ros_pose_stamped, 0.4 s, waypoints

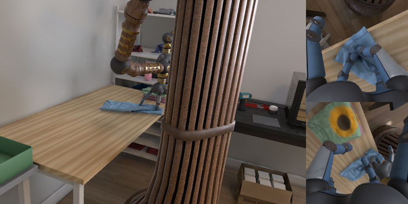R 575 -270 984, 0 0 -100, -78 62 0, 43, tips 0 -31 179, 144 0 159, 0 32 179, -146 0 157. L 421 -127 810, -5 12 -99, -83 55 10, 0, tips 0 11 177, 115 0 177, 0 -8 176, -115 0 177. Base. Camera -981 888 1427, 78 -54 -32, -54 -83 9
right_pose: {position: {x: 0.5749, y: -0.2698, z: 0.9841}, orientation: {x: 0.434, y: -0.901, z: 0.000, w: 0.000}}
right_gripper: {position: 0.0434}
right_thumb: {thumb_x: 0.0000, thumb_y: -0.0315, thumb_z: 0.1788}
right_index: {index_x: 0.1443, index_y: 0.0000, index_z: 0.1592}
right_middle: {middle_x: -0.0001, middle_y: 0.0315, middle_z: 0.1788}
right_ring: {ring_x: -0.1460, ring_y: 0.0000, ring_z: 0.1575}
left_pose: {position: {x: 0.4208, y: -0.1270, z: 0.8095}, orientation: {x: -0.471, y: 0.880, z: 0.064, w: 0.008}}
left_gripper: {position: 0.0000}
left_thumb: {thumb_x: 0.0000, thumb_y: 0.0107, thumb_z: 0.1769}
left_index: {index_x: 0.1153, index_y: 0.0000, index_z: 0.1770}
left_middle: {middle_x: -0.0001, middle_y: -0.0081, middle_z: 0.1764}
left_ring: {ring_x: -0.1152, ring_y: 0.0000, ring_z: 0.1770}
base: {forward: 0.0000, left: 0.0000, turn_left: 0.000}

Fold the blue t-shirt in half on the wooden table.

right_pose: {position: {x: 0.5750, y: -0.2697, z: 0.9841}, orientation: {x: 0.433, y: -0.901, z: 0.002, w: -0.001}}
right_gripper: {position: 0.0436}
right_thumb: {thumb_x: 0.0000, thumb_y: -0.0310, thumb_z: 0.1788}
right_index: {index_x: 0.1465, index_y: 0.0000, index_z: 0.1571}
right_middle: {middle_x: 0.0000, middle_y: 0.0316, middle_z: 0.1787}
right_ring: {ring_x: -0.1448, ring_y: -0.0001, ring_z: 0.1578}
left_pose: {position: {x: 0.4144, y: -0.1347, z: 0.8101}, orientation: {x: -0.471, y: 0.880, z: 0.063, w: 0.008}}
left_thumb: {thumb_x: 0.0000, thumb_y: -0.0086, thumb_z: 0.1638}
left_index: {index_x: 0.1157, index_y: 0.0000, index_z: 0.1769}
left_middle: {middle_x: -0.0001, middle_y: 0.0196, middle_z: 0.1553}
left_ring: {ring_x: -0.1156, ring_y: 0.0000, ring_z: 0.1771}
base: {forward: 0.0000, left: 0.0000, turn_left: -0.001}
